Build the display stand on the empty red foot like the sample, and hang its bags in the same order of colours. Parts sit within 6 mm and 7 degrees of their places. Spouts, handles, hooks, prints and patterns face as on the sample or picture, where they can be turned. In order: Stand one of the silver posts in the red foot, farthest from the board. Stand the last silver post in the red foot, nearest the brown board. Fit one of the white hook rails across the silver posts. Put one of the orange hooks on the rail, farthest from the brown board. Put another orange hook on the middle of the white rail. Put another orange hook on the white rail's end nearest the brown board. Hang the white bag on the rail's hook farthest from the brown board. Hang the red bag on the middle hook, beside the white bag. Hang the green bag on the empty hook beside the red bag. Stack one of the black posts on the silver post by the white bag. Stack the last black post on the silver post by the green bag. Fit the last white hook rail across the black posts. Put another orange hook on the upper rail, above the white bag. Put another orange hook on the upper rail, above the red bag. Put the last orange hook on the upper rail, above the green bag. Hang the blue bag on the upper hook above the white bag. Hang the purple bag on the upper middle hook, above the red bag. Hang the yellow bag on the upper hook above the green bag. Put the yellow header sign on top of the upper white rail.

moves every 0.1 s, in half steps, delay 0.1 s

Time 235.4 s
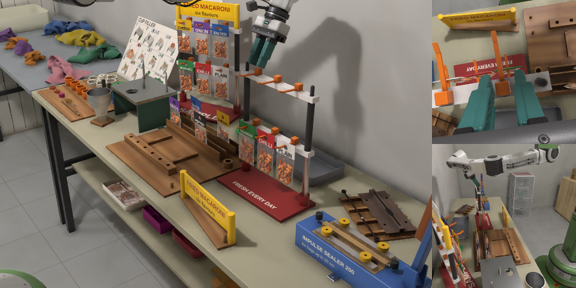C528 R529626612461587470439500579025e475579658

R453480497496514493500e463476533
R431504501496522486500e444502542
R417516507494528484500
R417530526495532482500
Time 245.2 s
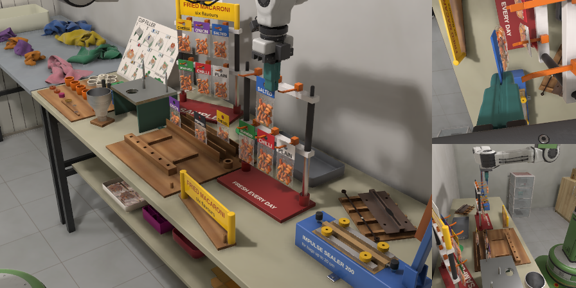C528 R538628567499600500580501560001e493574638

R522518483
R510514493
R505506497
hold
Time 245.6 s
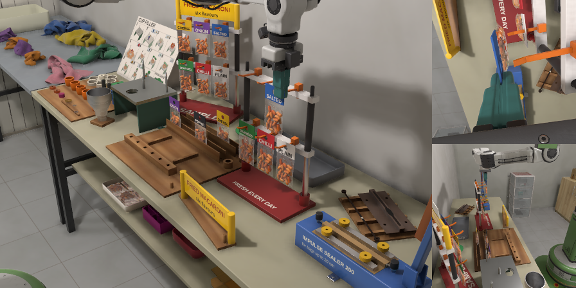C528 R542631563500600500579500561001e497576632

hold
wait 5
R503500505
R507500510e498492506
R513500514
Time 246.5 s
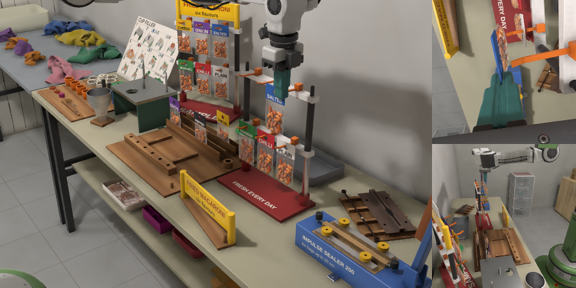C528 R543631564500600500579500561001e496576632

R517502513
R518504511
R517508513
R517508513
